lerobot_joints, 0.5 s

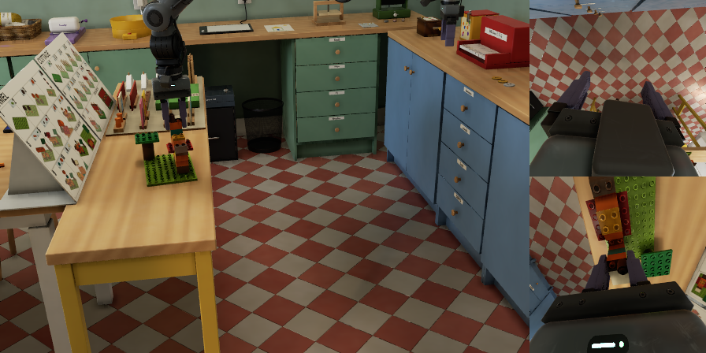R joints -47 66 -95 75 54 -9 -25, -297 -534 877, 2 -4 -100, -94 -34 -1, 33. L joints 12 -2 -10 88 2 -100 8, 495 170 946, 0 0 -100, 0 -100 0, 94. Torso joints 607. Base. Camera 155 -2036 1389, -13 91 -40, 99 13 -4
{"right_j1.pos": -46.6, "right_j2.pos": 66.4, "right_j3.pos": -95.5, "right_j4.pos": 74.7, "right_j5.pos": 53.6, "right_j6.pos": -8.7, "right_j7.pos": -25.1, "right_grip.pos": 35, "left_j1.pos": 11.7, "left_j2.pos": -1.7, "left_j3.pos": -10.0, "left_j4.pos": 88.0, "left_j5.pos": 2.4, "left_j6.pos": -99.8, "left_j7.pos": 7.8, "left_grip.pos": 100, "t1.pos": 606.7, "forward.pos": 0.0, "left.pos": 0.0, "turn_left.pos": 0.0}

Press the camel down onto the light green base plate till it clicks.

{"right_j1.pos": -47.3, "right_j2.pos": 67.2, "right_j3.pos": -95.7, "right_j4.pos": 75.9, "right_j5.pos": 54.5, "right_j6.pos": -8.9, "right_j7.pos": -25.6, "right_grip.pos": 47, "left_j1.pos": 11.7, "left_j2.pos": -1.7, "left_j3.pos": -10.0, "left_j4.pos": 88.0, "left_j5.pos": 2.4, "left_j6.pos": -99.7, "left_j7.pos": 7.8, "left_grip.pos": 100, "t1.pos": 606.8, "forward.pos": 0.0, "left.pos": 0.0, "turn_left.pos": 0.0}
